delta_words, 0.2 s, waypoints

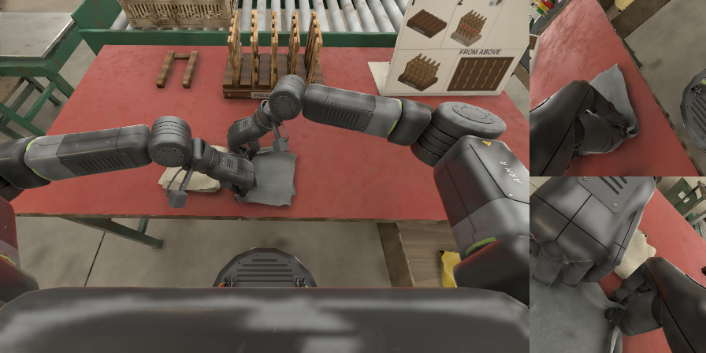R -56 489 319, 0 100 0, -100 0 -1, 0, tips 16 34 124, 21 49 125, 4 48 125, -12 48 122, -27 49 109. L -63 491 212, 0 100 0, -100 0 -1, 0, tips 14 -41 124, 22 -51 126, 4 -52 125, -13 -48 122, -27 -48 109. Base. Head 0 57. Camera 1308, 0 89 46, 100 0 0

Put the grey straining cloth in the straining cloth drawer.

R right 2 up 1 away 1 tipaway 0t505544475i497475486m502487493r500500500l500500500 L up 2 tipaway 0t508457472i496526486m501512494r500501499l500499500 E501500
